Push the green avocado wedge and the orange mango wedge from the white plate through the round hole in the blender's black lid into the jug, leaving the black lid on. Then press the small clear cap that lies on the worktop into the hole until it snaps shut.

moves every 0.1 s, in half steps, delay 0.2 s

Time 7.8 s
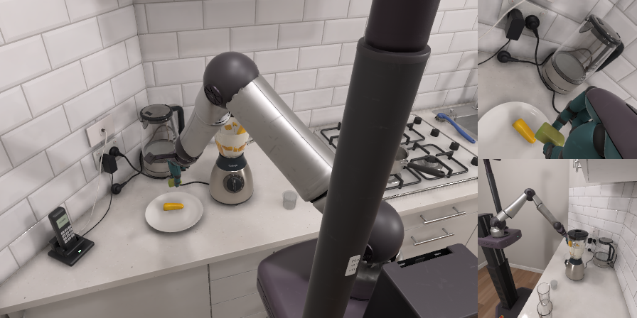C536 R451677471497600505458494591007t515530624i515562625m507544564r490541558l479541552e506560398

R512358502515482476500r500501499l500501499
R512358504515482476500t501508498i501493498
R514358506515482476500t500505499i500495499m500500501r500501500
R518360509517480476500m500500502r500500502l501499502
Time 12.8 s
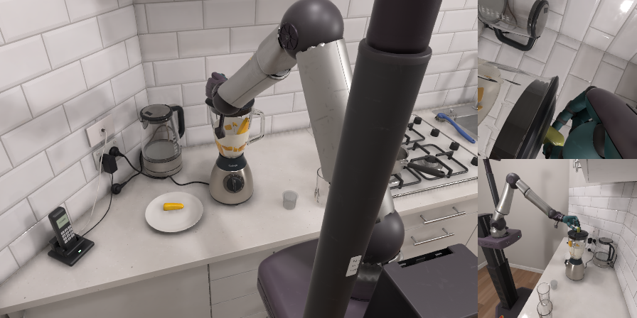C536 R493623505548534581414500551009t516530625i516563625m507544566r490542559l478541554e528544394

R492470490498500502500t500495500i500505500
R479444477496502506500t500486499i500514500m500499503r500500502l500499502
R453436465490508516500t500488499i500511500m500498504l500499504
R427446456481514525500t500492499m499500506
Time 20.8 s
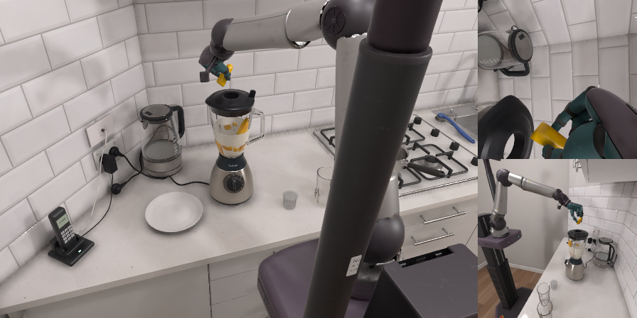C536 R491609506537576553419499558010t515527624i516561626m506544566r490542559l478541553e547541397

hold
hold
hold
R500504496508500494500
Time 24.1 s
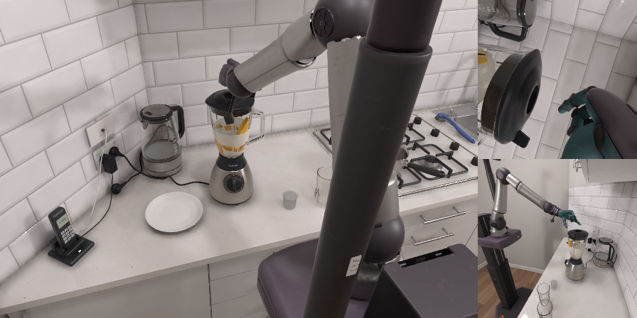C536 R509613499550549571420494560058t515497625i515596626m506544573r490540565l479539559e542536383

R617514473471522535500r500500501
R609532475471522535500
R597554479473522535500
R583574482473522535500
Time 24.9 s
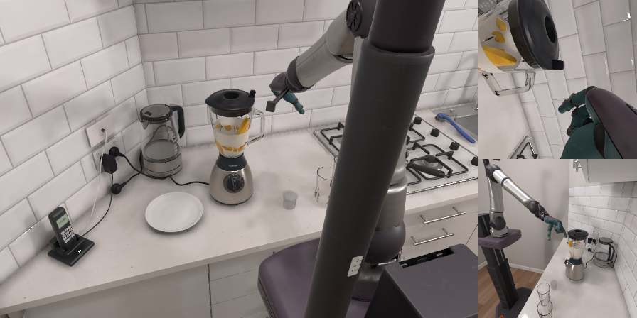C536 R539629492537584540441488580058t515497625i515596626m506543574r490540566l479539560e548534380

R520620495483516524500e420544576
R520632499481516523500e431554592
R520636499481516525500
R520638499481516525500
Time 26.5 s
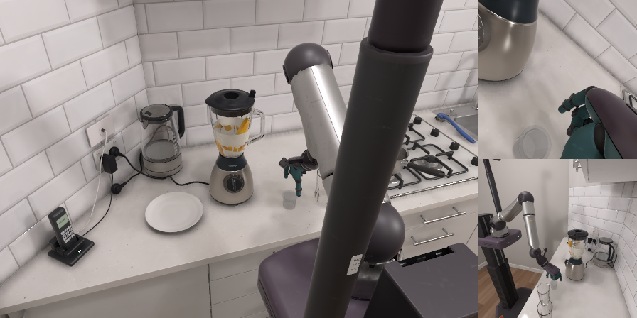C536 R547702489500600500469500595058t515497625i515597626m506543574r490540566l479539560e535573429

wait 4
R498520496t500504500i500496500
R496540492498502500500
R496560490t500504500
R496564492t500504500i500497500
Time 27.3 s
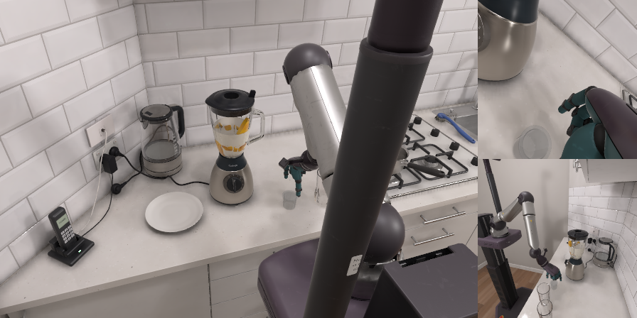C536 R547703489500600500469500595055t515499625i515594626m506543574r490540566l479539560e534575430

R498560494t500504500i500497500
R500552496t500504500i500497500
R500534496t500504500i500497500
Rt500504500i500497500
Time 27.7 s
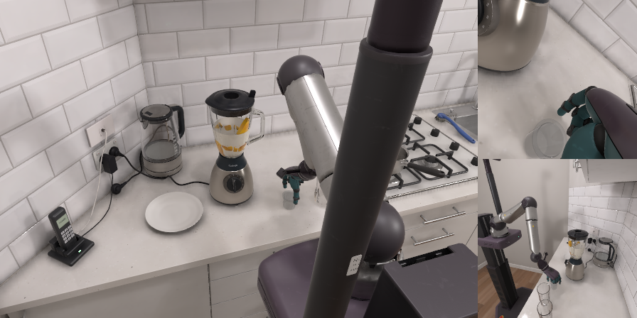C536 R546713488500600499470501595048t515504625i515590626m506543574r490540566l479539560e532584434

Ri500497500
Rt500503500i500497500
R502498500t500503500i500497500
Rt500503500i500497500
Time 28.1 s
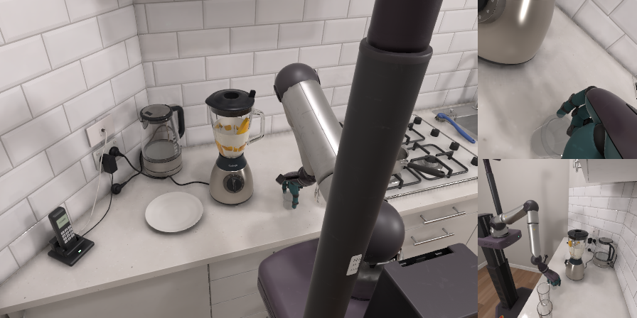C536 R546717488500600499470501595041t515508625i515586626m506543574r490540566l479539560e532586435

Rt500503500i500497500
Rt500503500i500496500
Rt500503500i500496500
Rt500503500i500496500
Rt500503500i500495500
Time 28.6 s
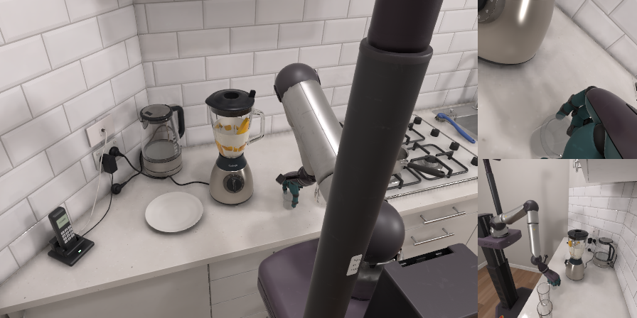C536 R546717488500600499470501595035t515512625i515581626m506543574r490540566l479539560e532586435

Rt501504500i500495500
Ri500494500
R502494498t500501500i500498500
R502468498t500505499i501494499m500500499r500500499l500500499
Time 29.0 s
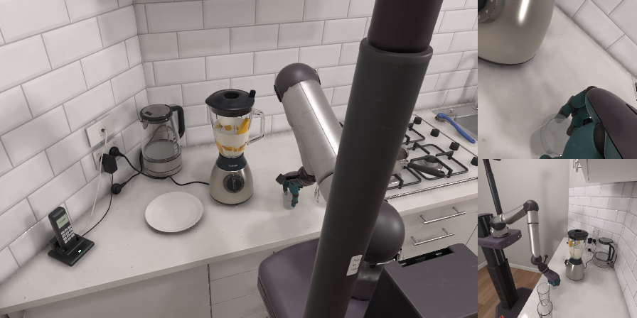C536 R546717488500600499470501595029t515515625i515576626m506543574r490540566l479539560e532586435

R502436498t500510499i501490498m500500497r500500497l500500497
R500400498t500512499i501488498l501500497e515414460
R500378498t500511499m500500497r500500497
R498364500502500498500t501512498i501488498m500500497r500500497l501501498
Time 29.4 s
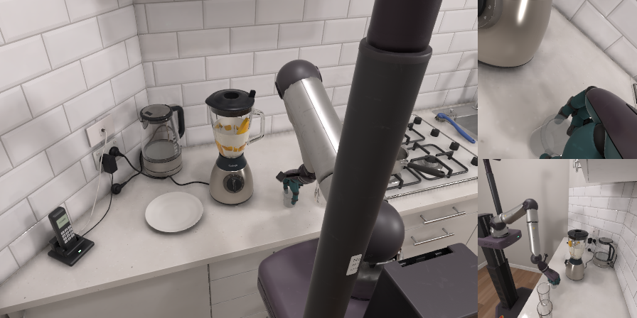C536 R546711488500600499470501595027t515516624i516574625m506543572r490540564l478539558e534578432

R496360500m500500497l501500498
R494358500502500496500m500500497r500500497l500500498
R492358502502500494500m500500497l500500498e537400411
R488358504504500492500m500500497r500501497l500500498e525412407
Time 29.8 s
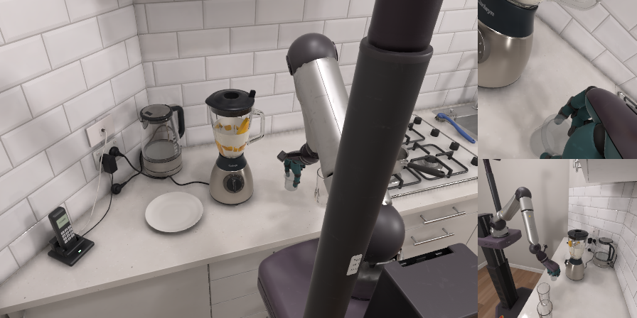C536 R545689488501600500470500595026t515517624i515574625m506544569r490540561l479540555e539560420

R486358504504500492500e503426406
R486358502504500492500m500500497r500501498l500501498
R486358502502500492500
R486360502502500492500
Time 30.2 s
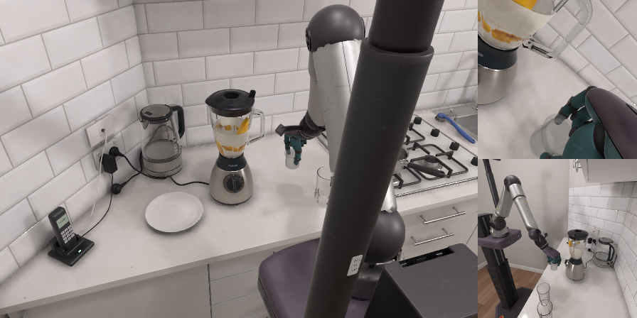C536 R543666489505600503470499595026t515517624i515574625m506544565r490541558l479540553e541546405

R486360502502500492500m500501499r499501499l500501499
R488360502504500492500
R488360502504500492500
R482360505504500492500
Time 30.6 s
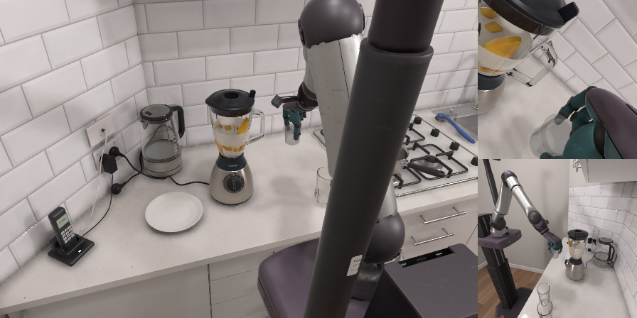C536 R541643490509599505469498595027t515517624i515574625m506544563r490542557l478541551e533540390

R472364509502500492500
R454374515502500492500e445508462
R433388520502500492500e419528480
R407416529e402544497
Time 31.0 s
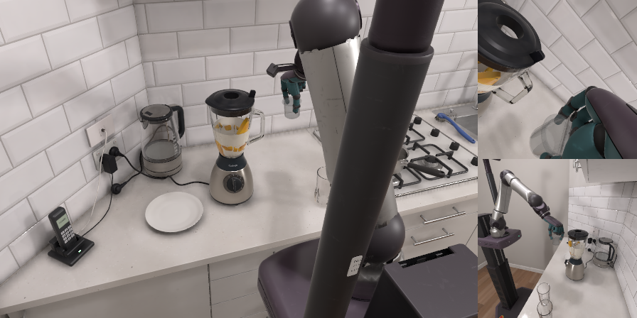C536 R538620492513599507469497595027t515517624i515574625m506545563r490542556l478541551e528539380

R385446535502500496500e408550511
R373478538
R371502540e415566530
R373516540e419572536
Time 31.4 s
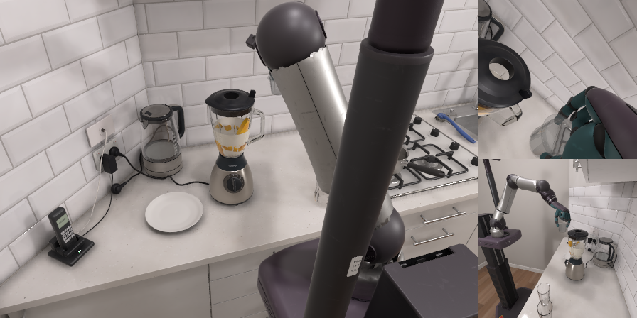C536 R522607497517598508469497595027t515517624i515574625m506545563r490542556l478541551e513546381

R375522538e429572536
R393526533
R419526524
R456518513
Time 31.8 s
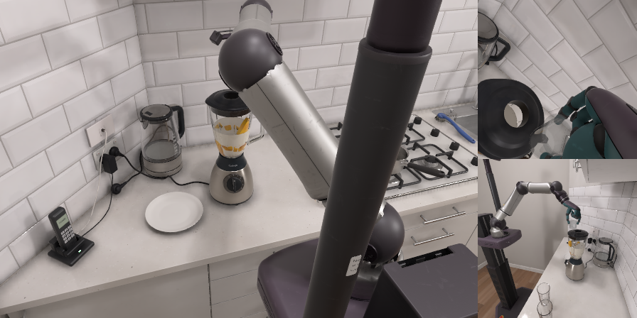C536 R501609504517598508469498595027t515517624i515574625m506545563r490542556l478541551e501557386

R482508505
hold
hold
R502500498
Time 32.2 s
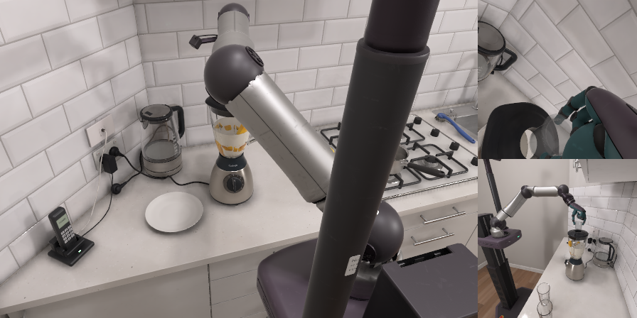C536 R492612506517598508469497595027t515517624i515574625m506545563r490542556l478541551e498561388

hold
R502504496
R504512494500500498500
R504518494
R502520494
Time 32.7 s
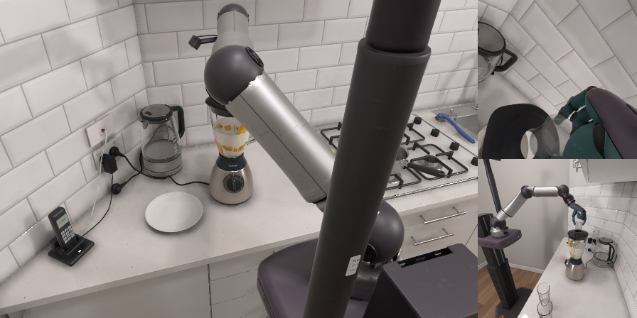C536 R492613506517598508469497595027t515517624i515574625m506545563r490542556l478541551e498561388

R500514496
R496510496
R498506496498500506500
R504506498496500516500
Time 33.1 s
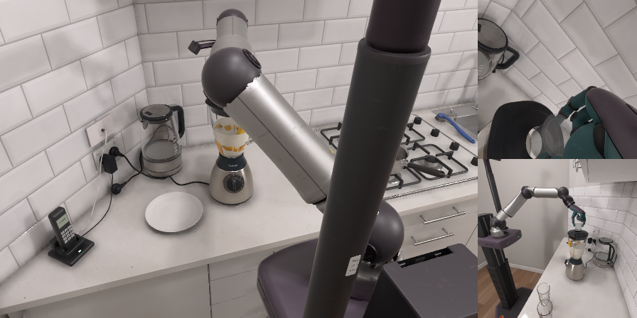C536 R492616506518598508469498595027t515517624i515574625m506545563r490542556l478541551e497562387

R512508500491500524500
R520514503491500530500
R518520503491498528500
R514526502
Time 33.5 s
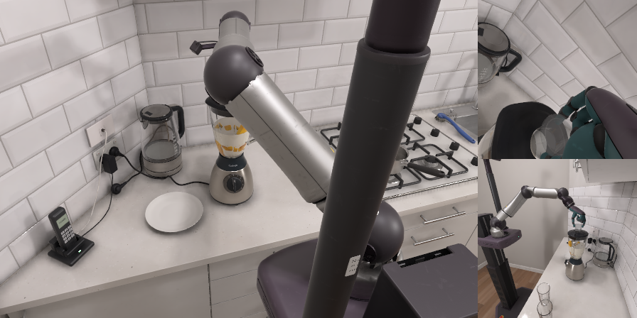C536 R492617506510599505470498595027t515517624i515574625m506545563r490542556l478541551e500560390

R510524500
hold
R504506498
hold
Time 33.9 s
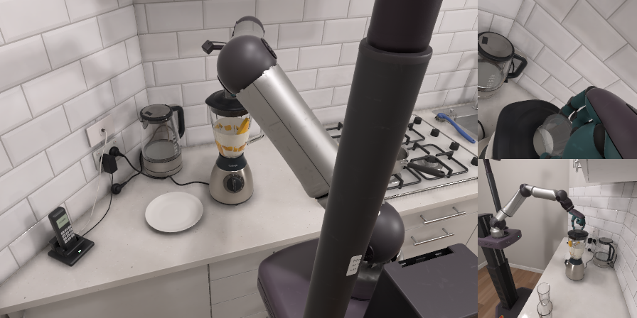C536 R493621506500600502469498595027t515517624i515574625m506545563r490542556l478541551e503558392

hold
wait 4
R506498498
Rt500511499r500501499
hold
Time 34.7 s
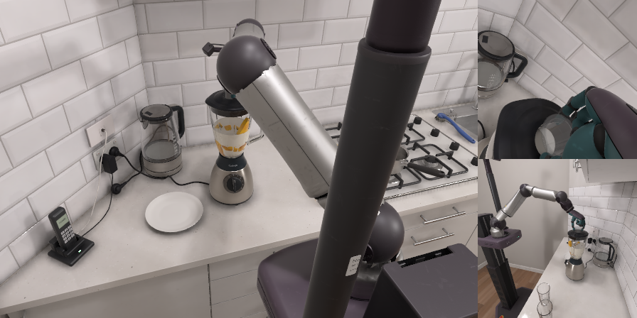C536 R493622506500600502469498595027t515517624i515574625m506545563r490542556l478541551e503558392

hold
hold
Rt500506499i500494499
Rt501500500i500499500
Rt500498500i500502500
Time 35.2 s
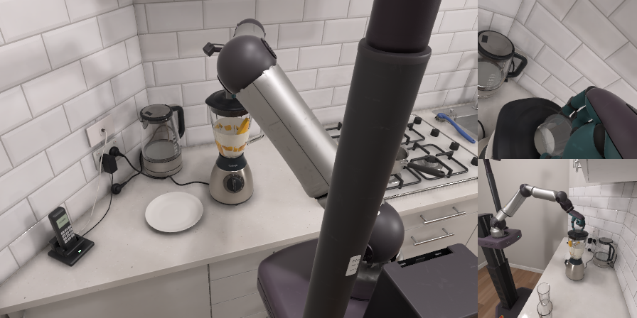C536 R494622506500600502469498595027t514517624i515574625m506545563r490543556l478541551e503558392

Rt500496500i500504500
Rt500490500i500511500m500499503r500499502l500499501
Ri500511500m500499506r500497503l501498505
Ri500507500m500500506r500498506l501498505
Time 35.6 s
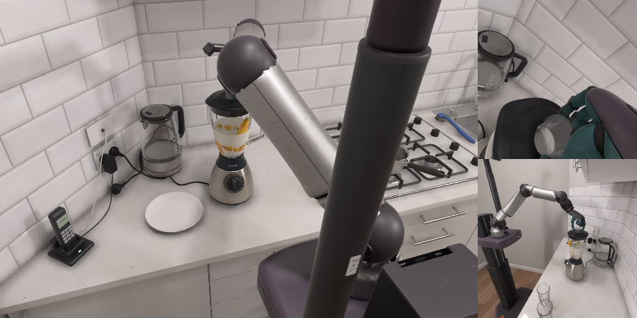C536 R494622506500600502469498595035t515512624i515580626m506544563r490542556l478541551e503558392

Rt500499500m500500506r500499504l501498504
Rm500500506l500500504
Ri500499500r500500502
Rr500500502l500500503
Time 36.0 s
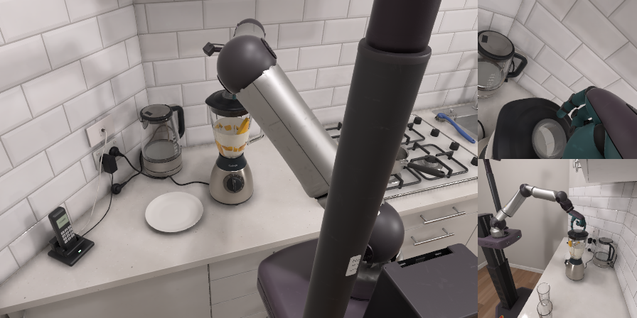C536 R494622506500600502469498595044t515506624i515587626m506543572r490540562l479539557e503558392

Rr500500502
Rr500500502
Rr500500502
R502496498t500506500i500495500r500500502
R502490498498502500500t500512500i500489500
R502482498496502500500i500489500
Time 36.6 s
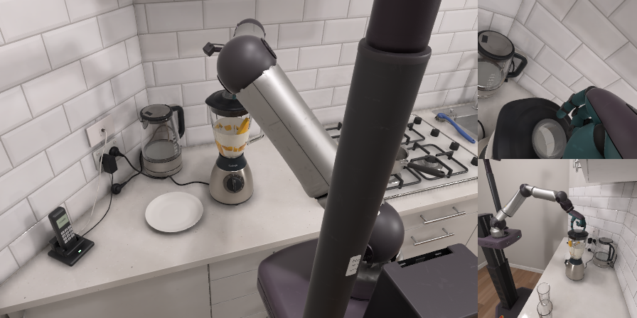C536 R494622506500600502469498595041t515508624i515585626m506544574r490540565l478539560e503558392

R504482498t500501500i500498500
R504486500t501506499i501494499m500500498r500500498l501501498
R504494500498500500500t500502500i500497500m500500501r500500501l501500500
Rt500503500m500500501r500500501
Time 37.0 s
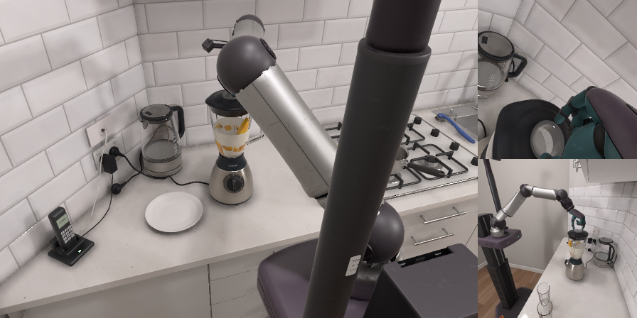C536 R493620506500600501470499595028t515516624i515576625m506544574r490540566l479539559e503559392

R504504498t500501500i500497500m500500501r500500501
R504508498t501507499i501492499m500500498r500500498l500501498
R504516498t500501500i500501500m499500500r500500499l500501500e502500502
R504522498m500500501r500500501
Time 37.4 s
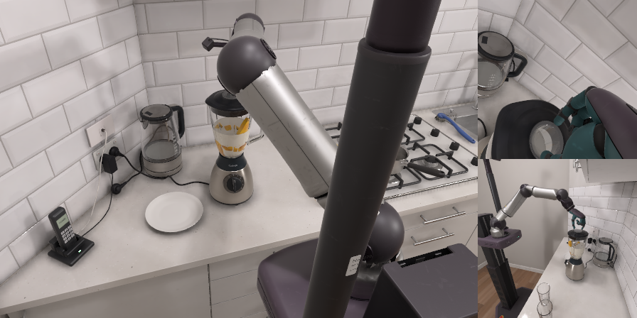C536 R493620506500600500470500595020t515521624i516570625m506543574r490540566l479539559e503559393

R504526498r500500501l500500501
R504528498
R504530498i499503500
Rt499498501
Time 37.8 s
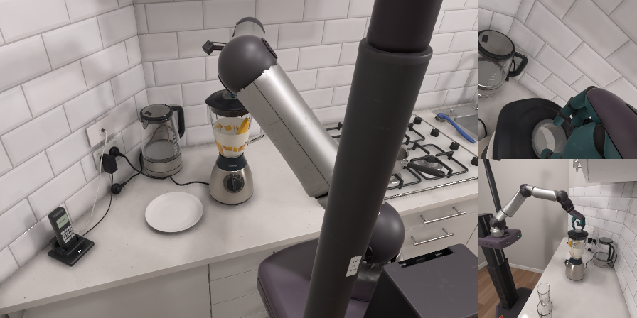C536 R493622506499600501470499595021t515522624i516571625m506543574r490540566l479539560e503559393

Ri499503501
Rt500497501i499503501
Rt500496501i499504501
hold
R504522498t500489501i499512501
R504496498t500478500i499523500
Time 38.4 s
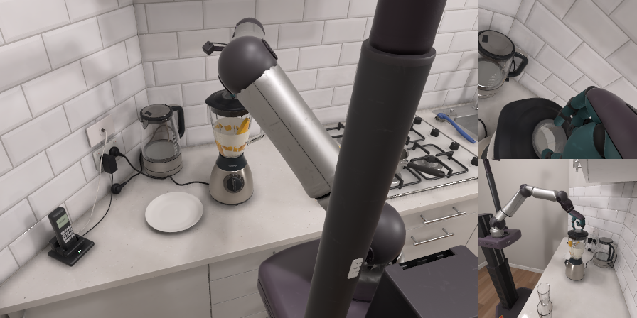C536 R493622506499600501470499595020t515522624i515572625m506543574r490540566l479539560e503559393

R504466494t500475500i500526499
R509428480t500484499i500527498
R519400459t500500499i500503500
R534410421t500505500i500493501e528440425
R545438395t500505500i500490501e537434403
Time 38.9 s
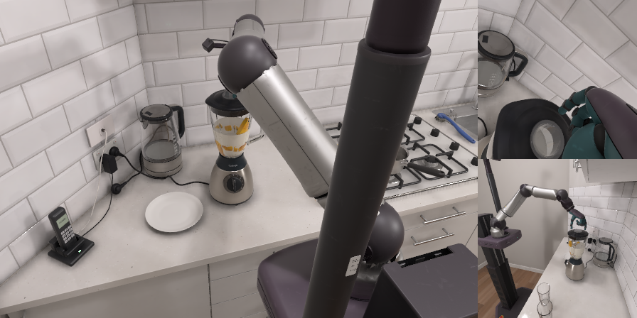C536 R494616505500600500470500595056t515500624i515598624m506543575r490540566l479539560e504556390

R551464381e545434389
R551480381e537448389
R547488395e527464403
R536492419
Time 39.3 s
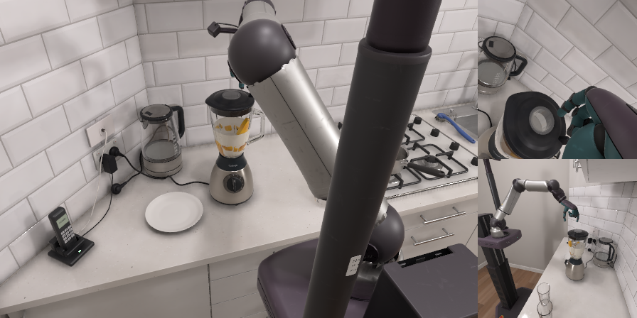C536 R500606489500600501470499595046t515505624i515588625m506543575r490540566l479539560e511545373

R523494451
hold
hold
hold
